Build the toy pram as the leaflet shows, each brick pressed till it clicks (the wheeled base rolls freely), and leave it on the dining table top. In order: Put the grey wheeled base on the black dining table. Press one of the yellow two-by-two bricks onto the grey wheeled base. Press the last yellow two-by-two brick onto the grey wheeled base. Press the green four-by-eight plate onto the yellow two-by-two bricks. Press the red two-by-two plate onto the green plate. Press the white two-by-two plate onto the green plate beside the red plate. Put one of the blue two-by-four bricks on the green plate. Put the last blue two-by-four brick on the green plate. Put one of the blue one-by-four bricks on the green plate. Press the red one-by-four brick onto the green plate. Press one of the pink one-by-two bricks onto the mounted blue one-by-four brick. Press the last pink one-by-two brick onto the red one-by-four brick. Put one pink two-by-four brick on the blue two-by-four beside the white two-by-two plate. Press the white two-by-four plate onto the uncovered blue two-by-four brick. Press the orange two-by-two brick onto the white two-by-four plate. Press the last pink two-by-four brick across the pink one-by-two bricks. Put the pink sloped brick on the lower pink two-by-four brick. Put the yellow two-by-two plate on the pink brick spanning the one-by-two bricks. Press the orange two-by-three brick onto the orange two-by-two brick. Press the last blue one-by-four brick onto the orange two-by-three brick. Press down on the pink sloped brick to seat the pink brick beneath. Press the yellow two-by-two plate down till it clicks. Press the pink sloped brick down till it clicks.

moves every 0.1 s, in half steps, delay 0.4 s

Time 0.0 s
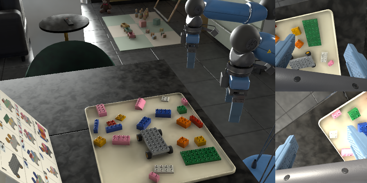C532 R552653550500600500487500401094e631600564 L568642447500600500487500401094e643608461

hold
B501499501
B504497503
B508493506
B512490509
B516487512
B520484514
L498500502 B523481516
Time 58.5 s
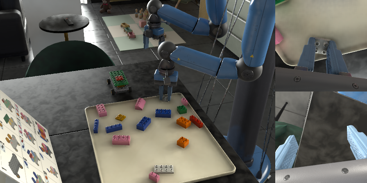C532 R518678633499600500570501428094e594640614 L528695544501600500403501523024e601642515

L498446499501500504500
L495430503502500507500
L479422514504494508500
L453426529504488508500
L427454543502482501500
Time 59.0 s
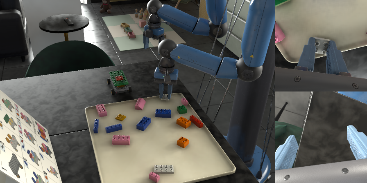C532 R518678633499600500570501428094e594640614 L528691544500600500403500523024e601642515

L408486556500474494500
L400502562498470493500
L400506562498468493500
L400506560499466496500
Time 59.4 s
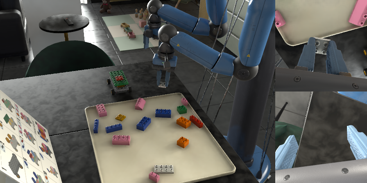C532 R518678633499600500570501428094e593640614 L522676547494600503402494518024e596642517

L400506560501468498500
L410506555500474500500
L420504550499480502500
L434506539501488503500
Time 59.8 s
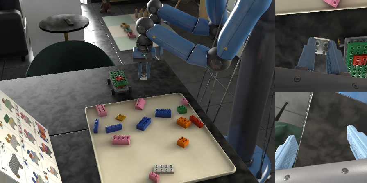C532 R518678633499600500570501428094e594640614 L501675560500600500400500497024e572636528

L450510530501494503500
L472516516
L490518505
L498512499
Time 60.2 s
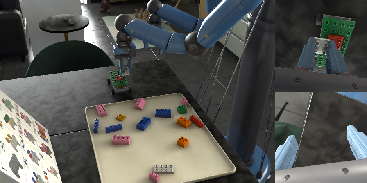C532 R518678633499600500570501428094e594640614 L482676572501600500403501477024e553625538

hold
hold
hold
L499504502
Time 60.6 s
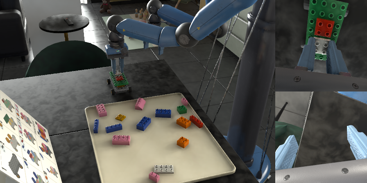C532 R518678633499600500570501428094e594640614 L474679576500600500403500474024e546619541

L499506502
L502504501
L503502499
L501504498
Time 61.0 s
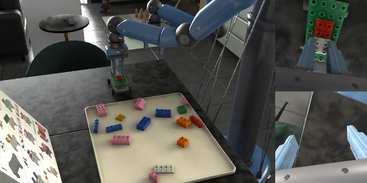C532 R518678633499600500570501428094e594640614 L474679576500600500403500474024e546619541

L501506498
L500508500
L503514499
L503520497
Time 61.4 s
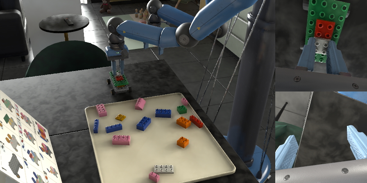C532 R518678633499600500570501428094e593640614 L474680576500600500403500474024e546619541

L505522497
L505520497
hold
L503510499
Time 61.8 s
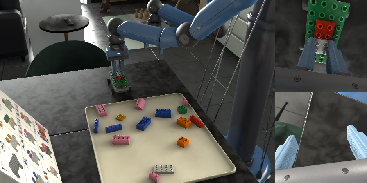C532 R518678633499600500570501428094e594640614 L474681576499600501403499474024e546619541

L501502498
hold
hold
hold
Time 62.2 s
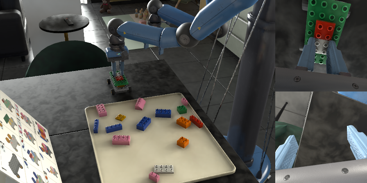C532 R518678633499600500570501428094e594640614 L474682576499600500403499474024e546619541

L500500500500498500510
L500500500500500500509
hold
hold
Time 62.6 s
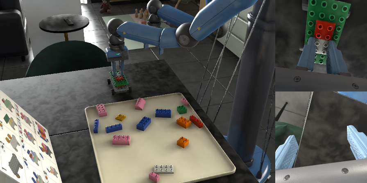C532 R518678633499600500570501428094e593640614 L474682576500600500403500474024e547619541

hold
hold
L500500500
hold
